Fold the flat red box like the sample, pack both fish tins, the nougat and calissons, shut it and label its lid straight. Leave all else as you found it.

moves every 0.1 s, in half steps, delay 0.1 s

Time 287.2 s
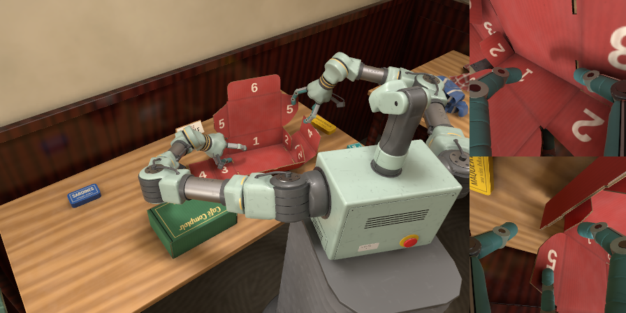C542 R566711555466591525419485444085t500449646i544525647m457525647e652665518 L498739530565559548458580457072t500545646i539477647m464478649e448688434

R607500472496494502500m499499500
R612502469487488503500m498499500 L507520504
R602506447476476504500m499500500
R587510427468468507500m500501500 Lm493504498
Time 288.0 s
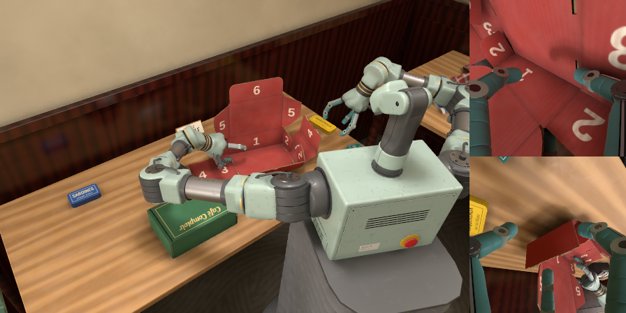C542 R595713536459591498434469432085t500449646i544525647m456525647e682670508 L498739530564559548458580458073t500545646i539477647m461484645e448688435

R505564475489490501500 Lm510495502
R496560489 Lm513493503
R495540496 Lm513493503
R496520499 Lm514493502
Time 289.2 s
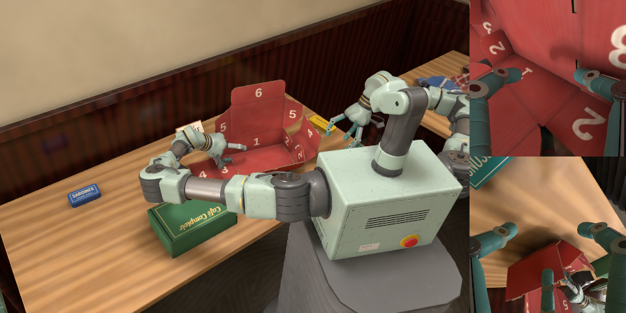C542 R597724529459590486440462430085t500449646i544525647m456525647e684676506 L498739530564559548458580458069t500545646i539477647m468481647e448688435

R476420519513512497500 Lm496501498
R447440526522524495500 Lm503499500
R423466532531534492500 Lm510496502
R409484533536538491500 Lm513493503
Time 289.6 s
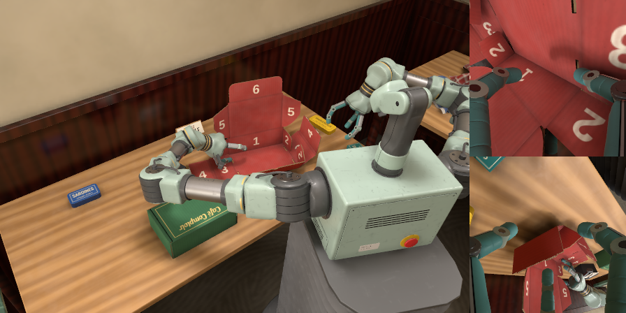C542 R595712532459591494436467431085t500449646i544525647m456525647e682669508 L498739530564559549458580458073t500545646i539477647m461483645e448688435

R405494530535536493500e412474536 Lm513493502
R401500521527528496500e409480533 Lm513495501
R405502514517518499500 Lm509501500
R412504505 Lm504508499
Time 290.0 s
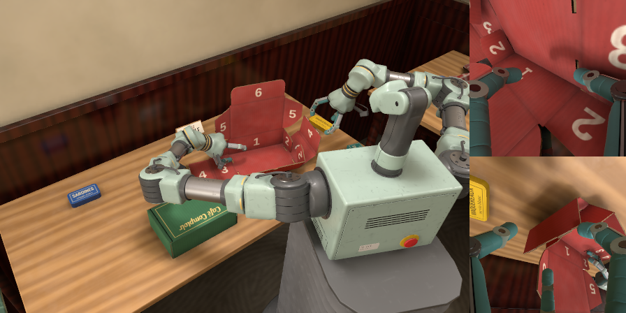C542 R579710538465591520421483441085t500449646i544525647m456525647e668665514 L498739530564559549458580458069t500545646i539477647m472475648e448688435

R437504510 Lm496512498
R472504524
R501502543502500501500
R513500553 Lm495495499
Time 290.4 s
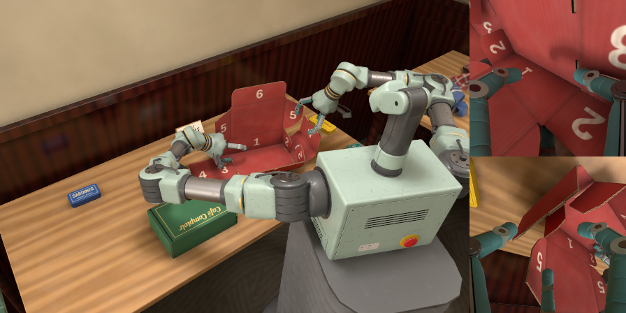C542 R567711540466591524419485443085t500449646i544525647m456525647e657664517 L498739530565559549458580458067t500545646i539477647m469484647e448688435

R511500556 Lm495491498
R504500558 Lm497489498
R496500557 Lm500491498
R491498558 Lm505496499
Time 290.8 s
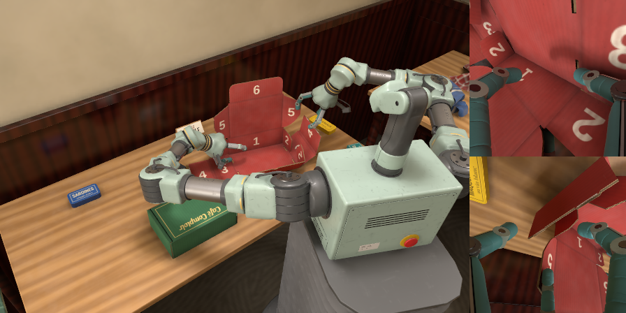C542 R569711549465591525419485443085t500449646i544525647m456525647e657665517 L498739530564559549458580458073t500545646i539477647m463477646e448688435

R483498554 Lm509504501
R478498552
R469498547
R462498542m498500500
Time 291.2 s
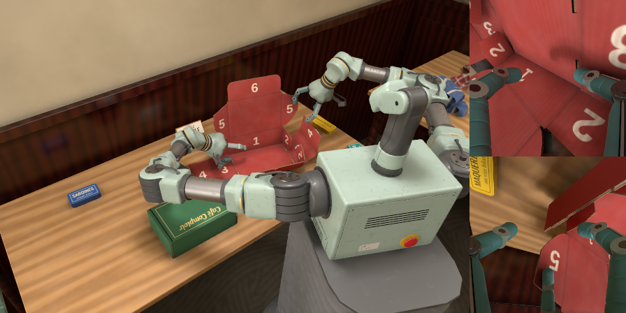C542 R566711558465591524419485443084t500449646i544525647m458525646e651665518 L498739530565559548458580458074t500545646i539477647m464475647e448688435

R465498533
R476500519m497500500
Rm497501500
hold
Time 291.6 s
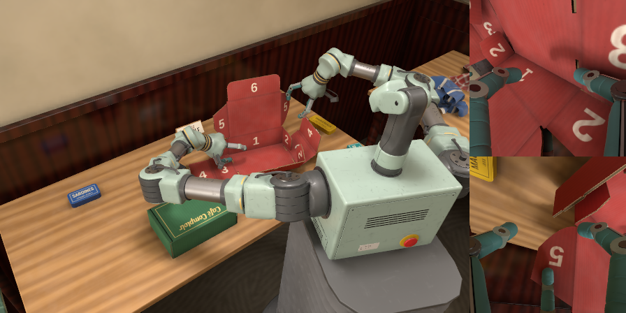C542 R561711564465591525419485443084t500449646i544525647m458524646e644665518 L498739530565559549459581458073t500545646i539477647m465475647e448688435

Rm497502500
hold
Rm497502500
R495498506
R488498511m497502500
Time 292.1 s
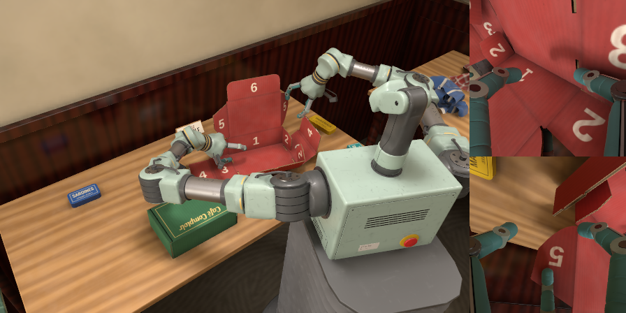C542 R560711564465590525419485443085t500449646i544525647m457525647e643665519 L498739530565559549459581458073t500545646i539477647m464475647e448688434

R481498513
R480498512
R484500507
R496500502m497502500
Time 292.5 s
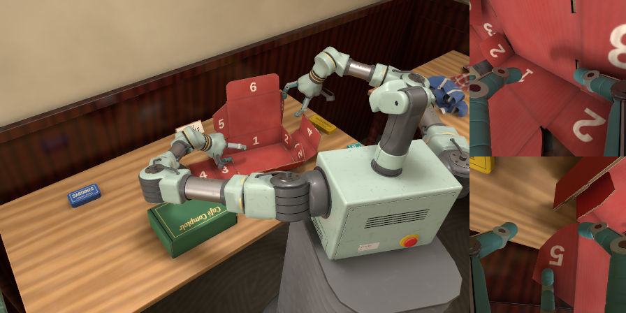C542 R558711566465591525419485443085t500449646i544525647m457525647e640665519 L498739530565559549459581458073t500545646i539477647m464476647e448688434

R517500489
R540500471
R558498449
R569498433
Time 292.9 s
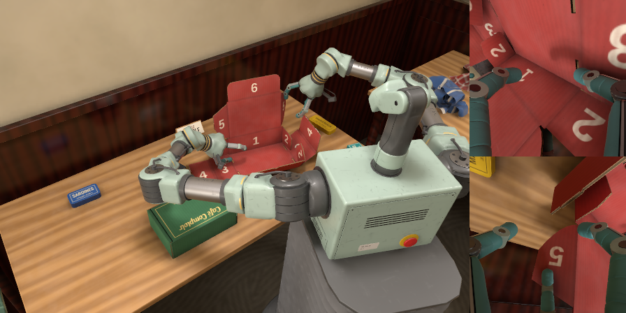C542 R561711563465590525419485443086t500449646i544525647m455526647e642665519 L498739530565559549459581458072t500545646i539477647m466476647e448688434

R587500437
R604500451498498499500m501500500
R614502460493492499500m502499500 Lm504503500
R614502457486486501500 Lm504504500
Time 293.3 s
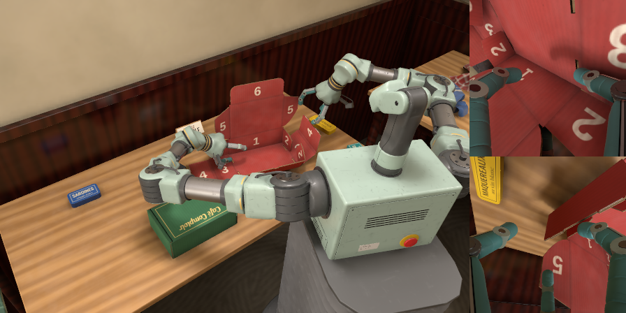C542 R575711554465590525419485443087t500449646i544525647m454526647e659666516 L498739530565559549458581458070t500545646i539477647m469477647e448688434

R600504440476476504500 Lm504505501
R586506423466466506500 Lm504505501
R569512412462462508500 Lm504505500
R558520413465462507500
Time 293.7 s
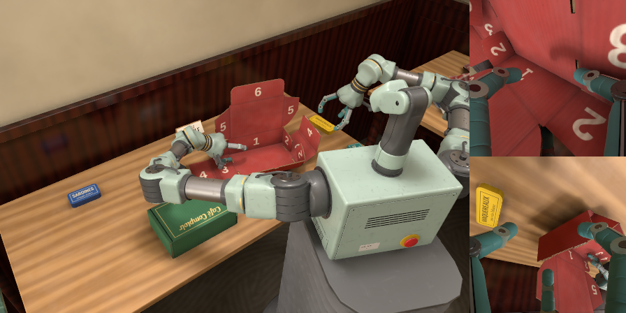C542 R592712543461592507429475435086t500449646i544525647m456526647e676667511 L498739530564559549458581458069t500545646i539477647m469480648e448688434

R539540431472472505500
R520556454482480503500
R503564474489490501500
R495558488
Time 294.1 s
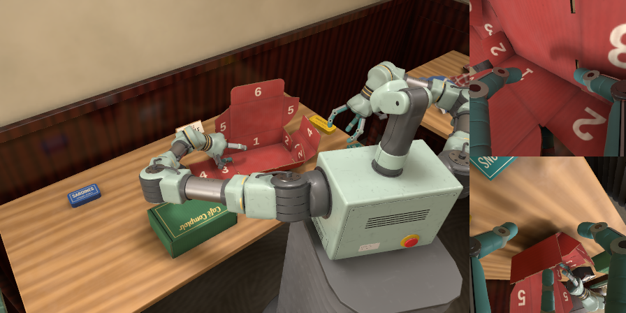C542 R598719531459590487441463429086t500449646i544525647m456526647e684672507 L498739530564559549458581458069t500545646i539477647m469480648e448688435

R494538495
hold
hold
R499500502
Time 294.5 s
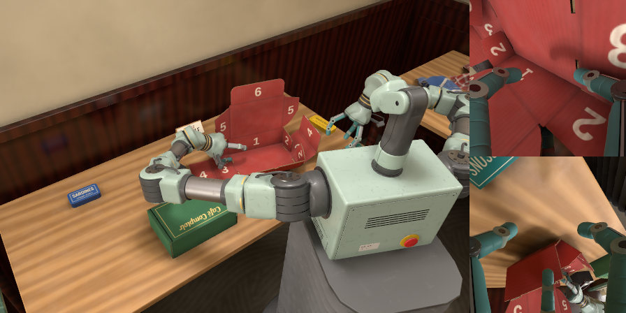C542 R598725530459590485441461429086t500449646i544525647m456526647e684676506 L498739530564559549458580458069t500545646i539477647m469480648e448688435

hold
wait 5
R492516504i501500500
R483530504500498500500
R474532499499498504500
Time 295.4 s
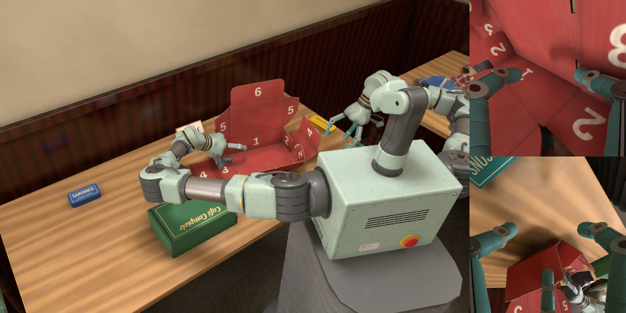C542 R597726530459590485441462429086t500449646i544525647m456526647e684677507 L498739530564559549458581458069t500545646i539477647m469480648e448688435

R467520493498498509500
R461508488497500510500
R458502485495500512500
R458502485493500518500
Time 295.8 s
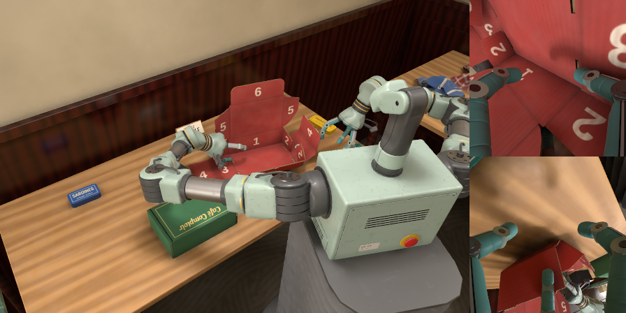C542 R591730529455588484444458429086t500449646i544525647m456526647e681681508 L498739530564559549458580458069t500545646i539477647m469480648e448688435

R462506486491500526500
R462510486491502532500
R459514484496502533500
R453518481503504534500e507552482
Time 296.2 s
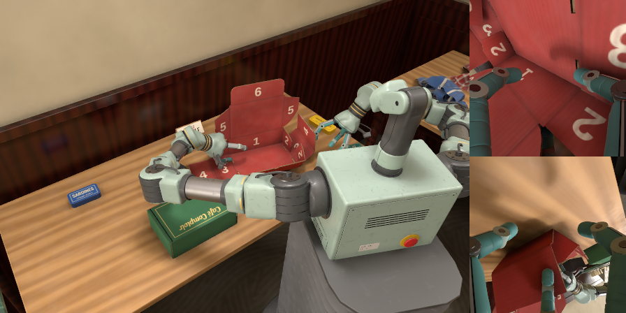C542 R584731527443580480450447431086t500449646i544525647m456525647e680687507 L498739530564559549458581458069t500545646i539477647m469480648e448688435

R447518476509506533500
R438514474508506531500
R435510474502504525500
R450504482
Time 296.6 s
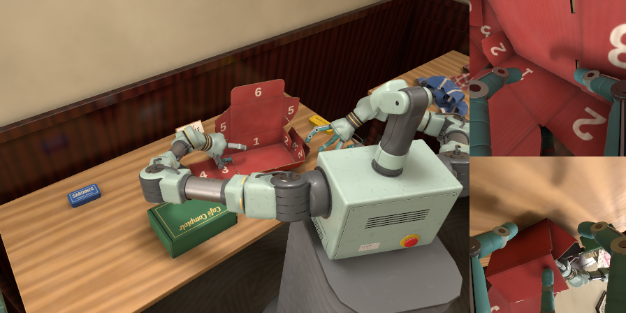C542 R575733523429568485459441431086t500449646i544525647m456525647e681695504 L498739530564559549458580458068t500545646i539477647m470481648e448688435

R472502490498500509500
hold
hold
hold
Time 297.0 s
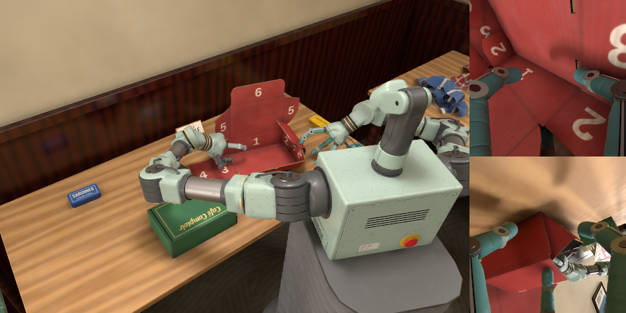C542 R570733521425564484462438431086t500449646i544525647m455525647e679700504 L498739530564559549458581458068t500545646i539477647m470481648e448688435

R475498489509502502500
R450496479516502503500
R431496471525504505500
R429498472529506506500
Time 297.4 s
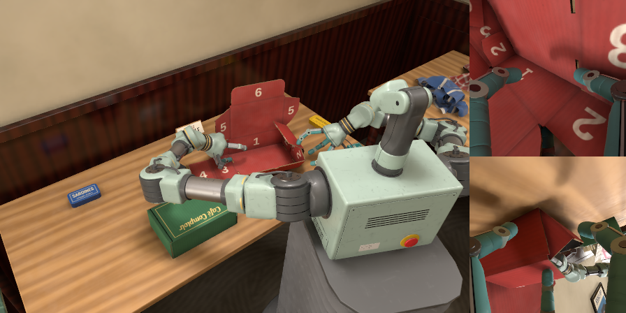C542 R565733519424564488462442428086t500449646i544525647m456525647e677700504 L498739530564559549458580458068t500545646i539477647m470481648e448688435

R450498482525506505500
R471498491513504503500
R482498516503506497500
R476498538497512495500
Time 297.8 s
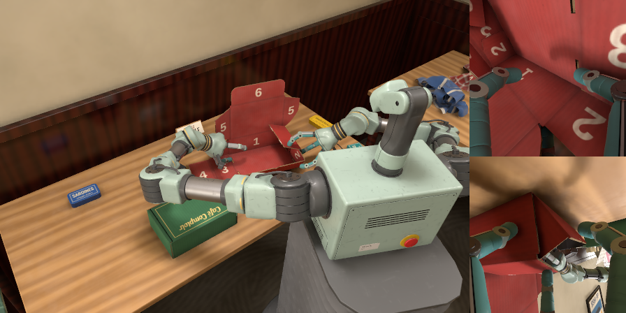C542 R558733517422562499461450423086t500449646i544525647m455526646e672703505 L498739530564559549458581458068t500545646i539477647m470481648e448688435

R469498555492522491500
R469502555489528488500m501499500
R471506541490530481500i495500500m502497501
R476512522488528474500t500503500m504495500
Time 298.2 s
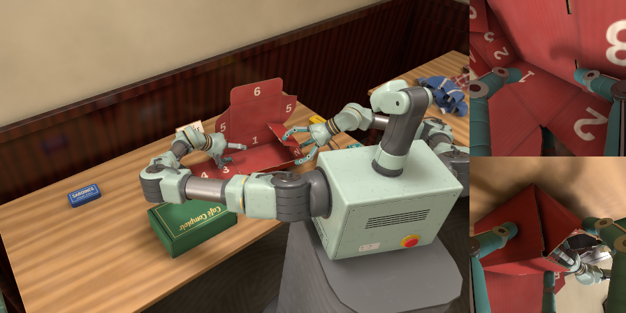C542 R554732525425566505451448430093t500449646i552525646m454529646e667702508 L498739531564559549458581459069t500546646i539477647m468482648e448688435

R478518505489526467500t500507500i485499500m508491500
R482522500487524466500i485498500m510490500
R483522499490518471500t500506500
R484524500t500506499i483498500m514487501
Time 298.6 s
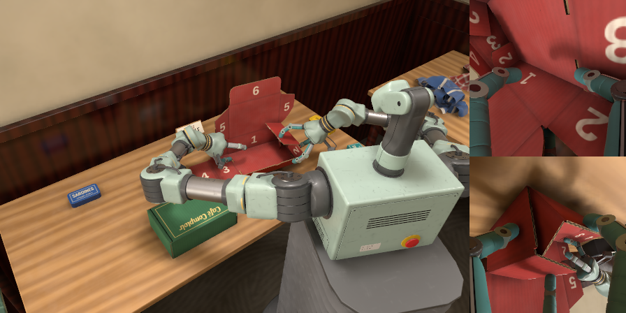C542 R552732526435575511436453440096t500452646i555523646m451534644e660698511 L498739531564559550457581459070t500546647i539477647m467483648e448688435

Rt500507499i481499500m515486502
Rt500507499i480498500m517485501
Rt500508499i479498500m518484501
Rt500509499i478497500m520484501
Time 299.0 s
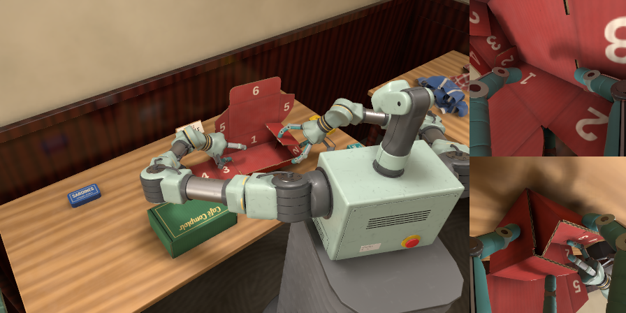C542 R552733526437577513433455441095t500453646i555522645m450534644e658696513 L498739531564559550457581459070t500546647i539477647m467483648e448688435

Rt500508499i479497500m519484501
R491520498498498496500t500504500i490498501m509492502
R498516496505490507500t500499500i500500501m500500501
R505512494513484516500t500498500i501501500m499501500
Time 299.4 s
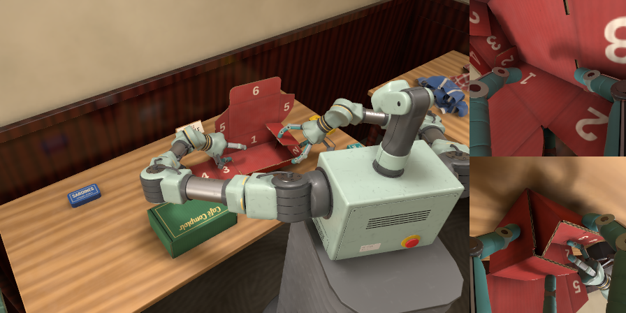C542 R552733526437576513433455441095t500453646i555522646m449534644e658696513 L498739531564559550457581459070t500546647i539477647m467483648e448688435

R509506492518482523500i502501500m499501500e549530476
R515496489522480526500i501500500e556530471
R519490490525480529500i499499500
R527490496520476530500i496498500m502500500
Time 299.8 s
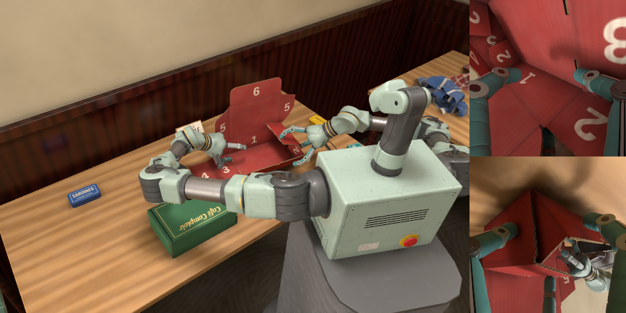C542 R553734525426566514446454430100t500449646i556523646m447535644e665701509 L498739531564559549458581459069t500545647i539477647m468482648e448688435

R533496507510472529500t500502500
R534498515502476525500i498499500
R524498515500484518500
R508498515m501500500
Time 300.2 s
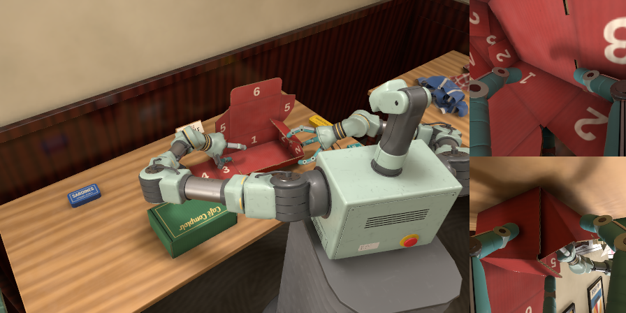C542 R558733526415552506464451420096t500451646i553521646m448535644e675704504 L498739531564559549458581459069t500545647i539477647m468482648e448688435

R496498517500498503500
R488498524497502500500
R484498528
R483498530
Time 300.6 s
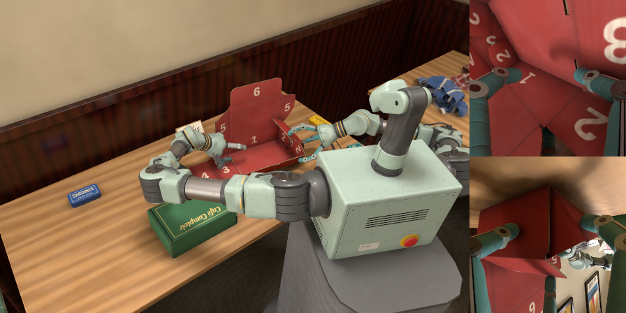C542 R558732529413550505467450420097t500451646i553521646m448535644e675705503 L498739531564559549458581459069t500545647i539477647m468482648e448688435

R484498531498502499500i499499500
R488498527
R491498516i498498500
Ri497497500
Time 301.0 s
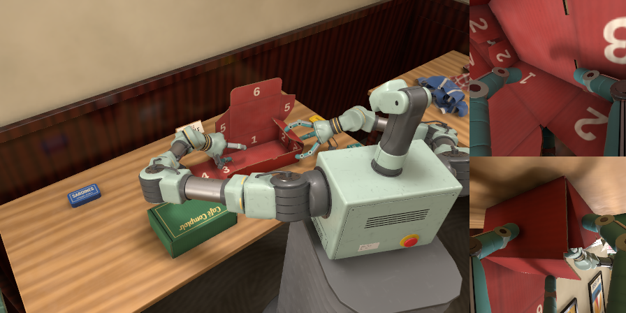C542 R555732534414550505466449421097t500451646i554522646m448535644e672704505 L498739531564559549458581459069t500545647i539477647m468482648e448688435

hold
Ri497497500
Ri497497500
R499500502i494505501m506491503
R493502502500500494500i495506501m507491503
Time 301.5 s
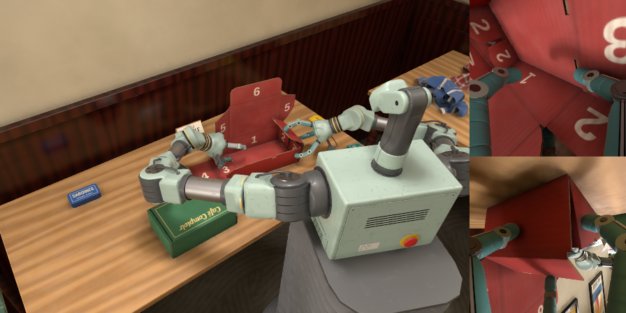C542 R555732534414550505466449421097t500451646i553522645m448535644e671704505 L498739531564559549458581459069t500545647i539477647m468482648e448688435

R487504503497498485500
R484504500492502478500t500502500i493500501m504496501
R484504497485508474500t500506500i489495500m506495500
R485502496481514473500i489494500m505496500e463456529
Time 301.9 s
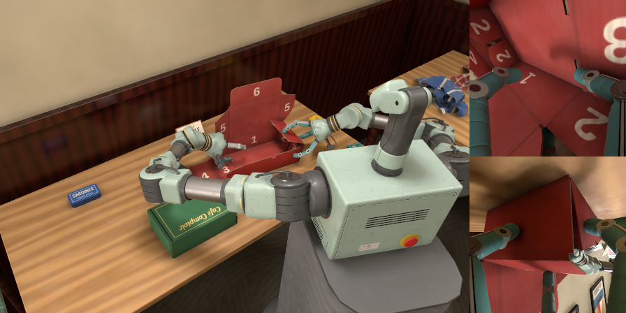C542 R554733534417556504463450422091t500451646i551528646m454528646e668702508 L498739531564559549458581459069t500545647i539477647m468482648e448688435

R485504496479516472500t500507500i491495500m506496500
R485504493482516472500t500507500i492497500m505496500
R485508493487514468500t500505500
R485512493490512465500
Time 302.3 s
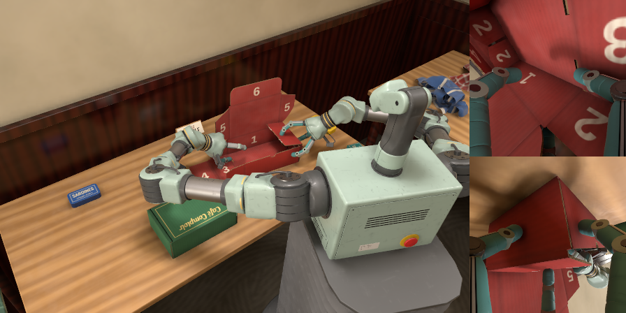C542 R552734534427568503449449430080t500456646i547523646m458525647e662695512 L498739531564559549458581459069t500545647i539477647m468482648e448688435

R487514494493510465500t500503499
R490512497495508475500
R493508496t500501500i496499501m499499500
Rt500499500i498500500m497500500
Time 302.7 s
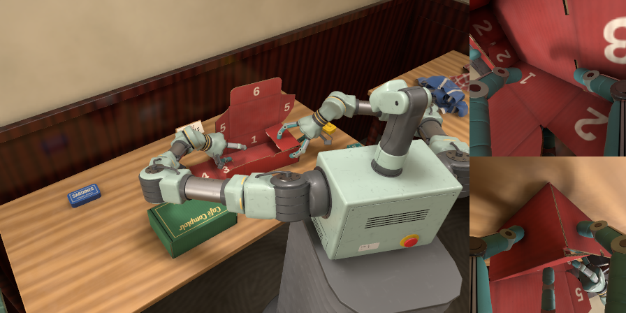C542 R551736533441581504437457435076t500458646i544523646m460524646e654688516 L498739531564559549458581459069t500545647i539477647m468482648e448688435

Ri499500500m496501500
Rt500499500i499501500m496501500
Rt500499500i500502500
hold
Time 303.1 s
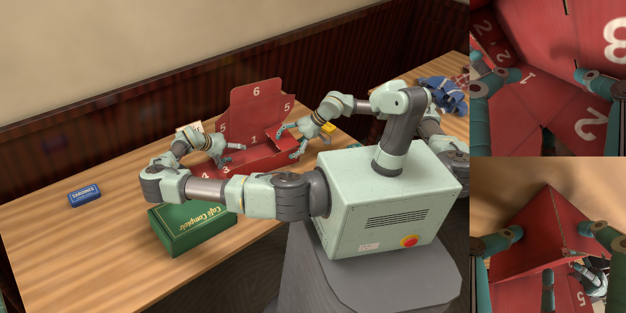C542 R550736533443582504436458436080t500456646i545523646m457525646e653687516 L498739531564559549458581459069t500545647i539477647m468482648e448688435

Rt500499500m499500500
hold
R500500500
R501500498t500502500i497499500m503499500
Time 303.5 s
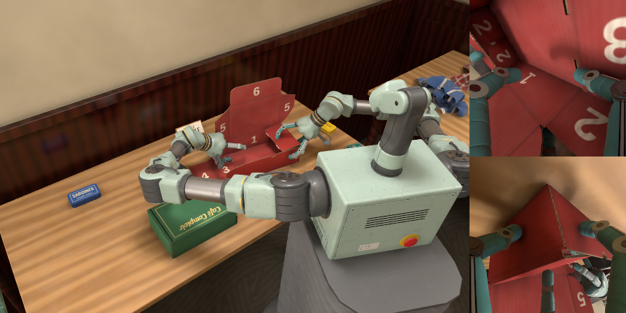C542 R550736533443582504435458436083t500455646i546525646m455526646e653687516 L498739531564559549458581459069t500545647i539477647m468482648e448688435

R507502495t500505500i493496500m507496500
R512504492t500507500i491495500m509495500
R513508490t500507499m509495500
R509510492500500497500t500506498i494495499
R505514494496500483500t500505497m507496499
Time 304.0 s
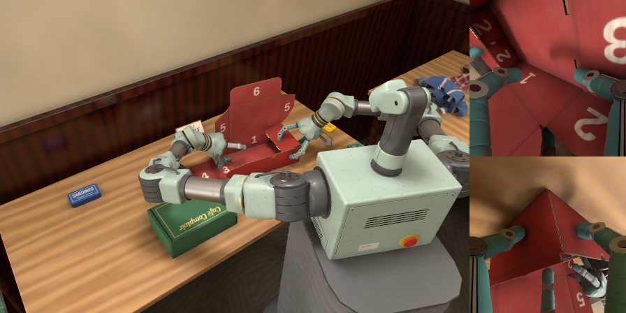C542 R552737532443582504435458436074t500459646i541522646m459524646e654688515 L498739531564559549458581459069t500545647i539477647m468482648e448688435

R498516496492498469500t500505496i496496500m507496499
R497518497488498461500m507496499
R498520496484496460500t500503496i496496500m506496499
R503522497481496463500i495497500
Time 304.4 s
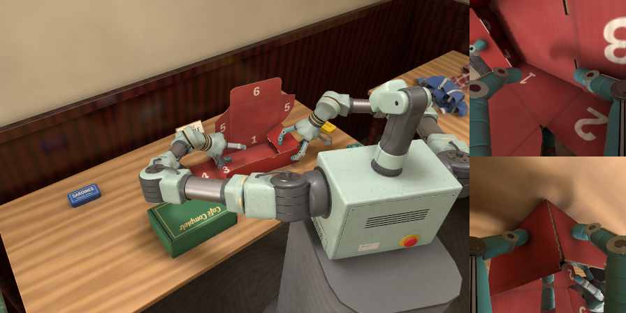C542 R552739531454589501431464437064t500464642i538519646m464521646e648684517 L498739531564559549458581459069t500545647i539477647m468482648e448688434

R505522497479496466500m504497500
R508518496477496468500t500502499i496497499m504497500
R511514496475496468500t500503498i493499498m505496499
R510508498473498470500t500503498i492499498m506496499
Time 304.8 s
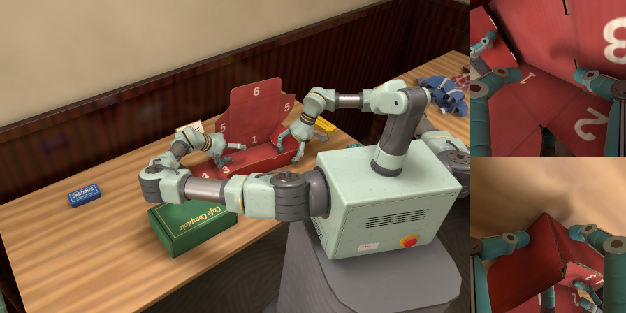C542 R553743530473596489426472439057t500467639i534517646m467520646e637679518 L498739531564559549458581459069t500545647i539477647m468482648e448688435

R511506496475498471500t500503499i493498499m507495499
R511506496478500476500t500503499i493497499m508495498
Ri494497499m508494498
Rt500502498i494497498m509493497
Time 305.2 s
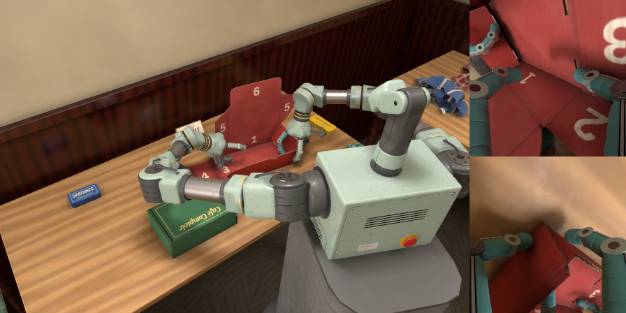C542 R555745529489596475423476442050t500471637i528516645m469520645e626676518 L498739531564558549458581459069t500545647i539477647m468482648e448688435

Rt500502499i494496498m509492498
Rt500502499i493496497m510492497
R503498500500500500500t500502499i493495497m511491497 L503498500500500500500
Rt500503499i492495497m511491496
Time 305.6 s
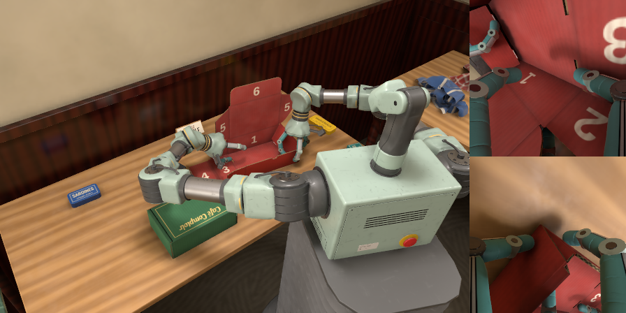C542 R555745528491596472422476442045t500473636i525515644m471519645e624676517 L498739531564558549458581459069t500545647i539477647m468482648e448688435

Rt500503499i491495497m511491496
Rt500504499i490495497m511491496
Rt500504498i490495496m511490496 Lt500521499m505500499
Rt500505497i489494495m512490495
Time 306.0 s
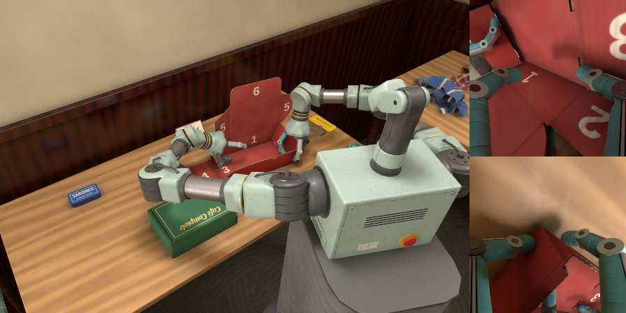C542 R555745528491596472422476442041t500474636i524514644m474518644e624676517 L498738531564559549458581459071t500550648i539477647m469484648e448688435

Rt500506497i488494495m512489495
Ri488493494m513489494
Rt500507497i487492494m514488494 Lt500520499
Ri486492493
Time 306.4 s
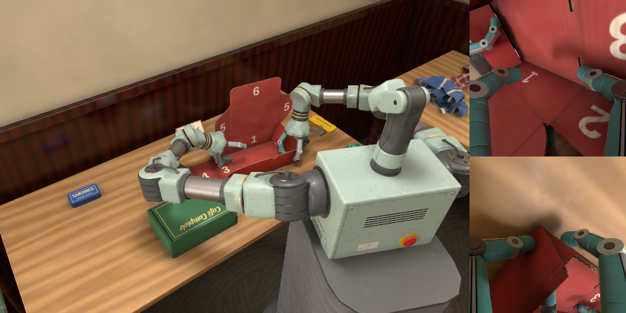C542 R555745528491596472422476442040t500474635i524513644m475517644e624676517 L498738531565558549458581459071t500550648i539477647m469484648e448688435

Rt500508497i485491493m515488493
hold
Rt500508496i484490492m516488492
Rt500508496 L501510496
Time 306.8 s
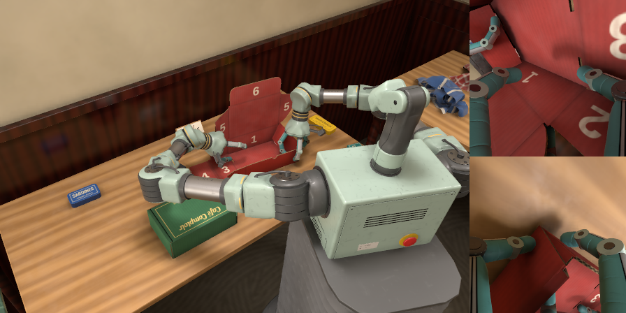C542 R555745528492596472422476442038t500475635i523514643m476516644e624676517 L498738531565558549458581459071t500550648i539477647m469484648e448688435

R503498503503502503500i484489492 L502520494500502500500
L506528492
R507500501498500496500 L506530492
R508502499489498488500t500507497
